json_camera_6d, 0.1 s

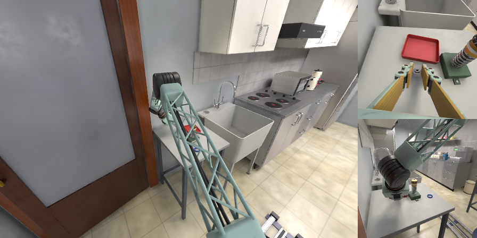R 20 89 1295, 61 53 59, 39 45 -80, 27. Camera 780, 0 -86 -51
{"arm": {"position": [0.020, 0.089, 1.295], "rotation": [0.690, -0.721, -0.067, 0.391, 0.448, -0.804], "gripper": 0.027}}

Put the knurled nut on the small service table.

{"arm": {"position": [0.017, 0.090, 1.293], "rotation": [0.788, -0.613, 0.057, 0.403, 0.443, -0.801], "gripper": 0.021}}
